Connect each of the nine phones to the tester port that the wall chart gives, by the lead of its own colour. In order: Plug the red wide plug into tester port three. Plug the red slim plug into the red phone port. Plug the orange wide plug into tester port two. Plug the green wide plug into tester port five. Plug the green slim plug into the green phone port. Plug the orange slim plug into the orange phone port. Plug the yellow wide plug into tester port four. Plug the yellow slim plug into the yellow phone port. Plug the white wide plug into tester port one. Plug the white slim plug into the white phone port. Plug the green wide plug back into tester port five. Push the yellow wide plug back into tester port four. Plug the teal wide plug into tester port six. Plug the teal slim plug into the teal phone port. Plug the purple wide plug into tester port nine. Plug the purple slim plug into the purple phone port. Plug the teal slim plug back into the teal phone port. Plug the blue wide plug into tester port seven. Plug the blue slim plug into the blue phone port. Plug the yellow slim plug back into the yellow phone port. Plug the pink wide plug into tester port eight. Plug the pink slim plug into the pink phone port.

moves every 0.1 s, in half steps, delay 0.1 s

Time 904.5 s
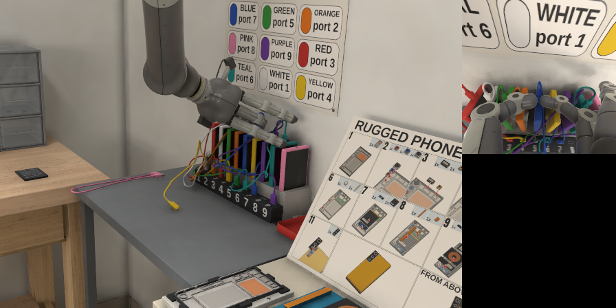C516 R519571559571549550559496420003t500485659i530614666m500512660r470616664e464460463

R503504500i500492505r500492506
R503504500i500492505
Ri500492504
hold
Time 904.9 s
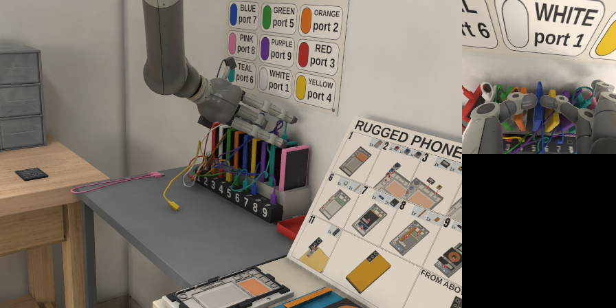C516 R520571559571549550559496420004t500485659i530604672m500512660r470614666e464460463

hold
Ri500495502m500474483
hold
hold
R500506503
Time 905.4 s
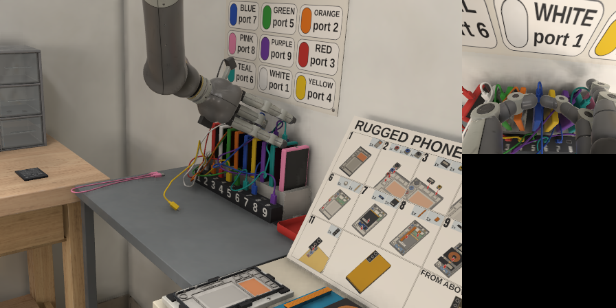C516 R520571558572549550559495419003t500485659i530596675m500512661r470613667e464460463

R500508503
R500510503
R500512503
R500514503
R500516503
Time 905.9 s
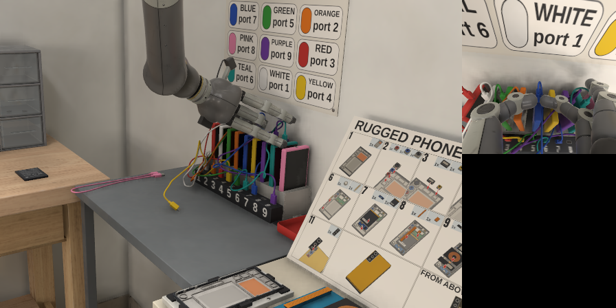C516 R520571558572549550559495419003t500485659i530595676m500512661r470613667e464460463

R500518503
R500520503
hold
hold
R500520503502500504500
